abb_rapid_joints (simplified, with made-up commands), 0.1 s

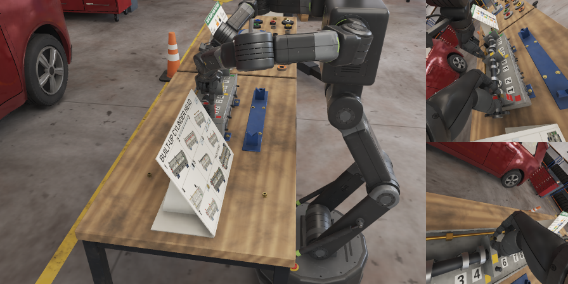R joints 86 24 -100 97 50 -92 111, 516 -103 189, 0 0 -100, 82 -57 0, 1, tips 15 35 124, 16 57 125, 6 45 63, -10 43 56, -22 41 51. L joints 100 40 -119 100 114 -33 -32, 450 92 189, 0 0 -100, -25 97 0, 1, tips 17 -35 124, 16 -58 125, 7 -45 62, -10 -43 56, -22 -42 51. Torso joints 386. Base. Camera 199 1379 860, 16 -82 -55, -98 -18 -1
T_ROB_R: MoveAbsJ [86.3,23.9,-99.8,97.1,50.1,-91.9,111.4], v10, fine, tool0;
T_ROB_R: g_MoveTo 1.2;
T_ROB_R: Set_thumb [14.7,34.6,124.0];
T_ROB_R: Set_index [15.9,57.0,125.5];
T_ROB_R: Set_middle [6.5,44.8,62.7];
T_ROB_R: Set_ring [-9.9,43.3,55.6];
T_ROB_R: Set_little [-21.6,41.4,50.8];
T_ROB_L: MoveAbsJ [100.3,39.8,-119.0,100.3,114.1,-32.9,-31.5], v10, fine, tool0;
T_ROB_L: g_MoveTo 0.9;
T_ROB_L: Set_thumb [16.6,-35.3,124.2];
T_ROB_L: Set_index [15.9,-57.8,125.0];
T_ROB_L: Set_middle [6.7,-44.6,62.4];
T_ROB_L: Set_ring [-10.1,-42.7,55.9];
T_ROB_L: Set_little [-21.9,-42.0,50.7];
Set_torso [385.8];
Set_base [0.0,0.0,0.0];

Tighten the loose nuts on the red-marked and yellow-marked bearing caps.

T_ROB_R: MoveAbsJ [84.9,17.6,-97.4,88.5,55.2,-102.8,125.2], v400, fine, tool0;
T_ROB_R: g_MoveTo 0.1;
T_ROB_R: Set_thumb [18.3,51.6,118.0];
T_ROB_R: Set_index [18.9,39.5,118.5];
T_ROB_R: Set_middle [6.4,44.7,62.5];
T_ROB_R: Set_ring [-10.1,43.6,55.3];
T_ROB_R: Set_little [-21.2,41.4,50.8];
T_ROB_L: MoveAbsJ [89.1,38.7,-103.0,90.8,120.4,-52.3,-57.5], v800, fine, tool0;
T_ROB_L: g_MoveTo 0.0;
T_ROB_L: Set_thumb [17.6,-50.3,118.2];
T_ROB_L: Set_index [18.9,-41.8,119.0];
T_ROB_L: Set_middle [6.7,-44.8,63.3];
T_ROB_L: Set_ring [-10.5,-42.2,56.5];
T_ROB_L: Set_little [-21.5,-42.0,50.6];
Set_torso [384.8];
Set_base [0.2,-0.1,0.0];
